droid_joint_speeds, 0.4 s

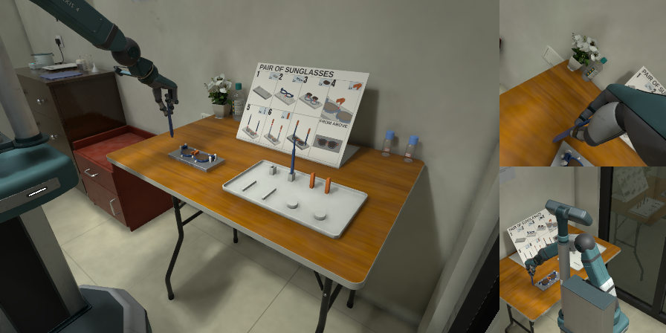R joints -91 19 113 9 1, 34 557 144, -1 3 -100, -1 100 3, 0, tips 16 35 125, 17 54 126, 6 45 63. Torso joints 516. Base. Camera 842 -5 433, -56 68 -48, 78 62 -2

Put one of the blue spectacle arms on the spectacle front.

[0.16, -0.02, 0.05, -0.09, -0.03, 1.00, 0.000, 0.000, 0.000, 0.000, 0.000, 0.000, 0.000, 0.000, 0.000, 0.000, 0.000, 0.000, 0.000]
